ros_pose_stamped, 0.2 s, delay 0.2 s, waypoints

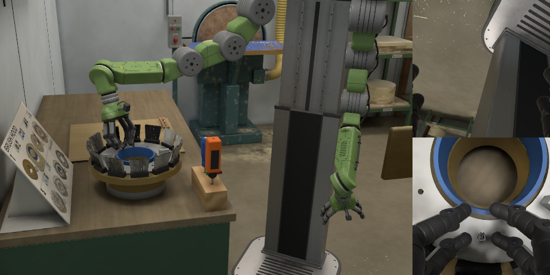R 528 -504 973, 9 33 -94, 97 -24 0, 18, tips 18 -18 147, 18 17 147, -18 18 147, -18 -19 146. L 88 215 643, -53 0 -85, 36 -90 -23, 126, tips 18 74 147, 18 -74 147, -18 -74 147, -18 74 147. Base. Camera 1703 363 1577, -84 -39 -37, -43 90 2
right_pose: {position: {x: 0.5278, y: -0.5042, z: 0.9734}, orientation: {x: -0.777, y: -0.605, z: -0.138, w: 0.107}}
right_gripper: {position: 0.0183}
right_thumb: {thumb_x: 0.0182, thumb_y: -0.0175, thumb_z: 0.1466}
right_index: {index_x: 0.0184, index_y: 0.0168, index_z: 0.1467}
right_middle: {middle_x: -0.0184, middle_y: 0.0182, middle_z: 0.1465}
right_ring: {ring_x: -0.0184, ring_y: -0.0191, ring_z: 0.1464}
left_pose: {position: {x: 0.0881, y: 0.2146, z: 0.6429}, orientation: {x: -0.937, y: -0.213, z: 0.269, w: 0.063}}
left_gripper: {position: 0.1261}
left_thumb: {thumb_x: 0.0184, thumb_y: 0.0740, thumb_z: 0.1466}
left_index: {index_x: 0.0184, index_y: -0.0741, index_z: 0.1465}
left_middle: {middle_x: -0.0184, middle_y: -0.0741, middle_z: 0.1465}
left_ring: {ring_x: -0.0184, ring_y: 0.0741, ring_z: 0.1465}
base: {forward: 0.0000, left: 0.0000, turn_left: 0.000}

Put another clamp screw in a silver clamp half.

right_pose: {position: {x: 0.5270, y: -0.5045, z: 0.9908}, orientation: {x: -0.776, y: -0.605, z: -0.138, w: 0.107}}
right_gripper: {position: 0.0180}
right_thumb: {thumb_x: 0.0181, thumb_y: -0.0177, thumb_z: 0.1467}
right_index: {index_x: 0.0184, index_y: 0.0172, index_z: 0.1467}
right_middle: {middle_x: -0.0184, middle_y: 0.0177, middle_z: 0.1465}
right_ring: {ring_x: -0.0184, ring_y: -0.0181, ring_z: 0.1464}
left_pose: {position: {x: 0.0873, y: 0.2149, z: 0.6432}, orientation: {x: -0.937, y: -0.212, z: 0.269, w: 0.063}}
base: {forward: 0.0006, left: -0.0003, turn_left: 0.000}
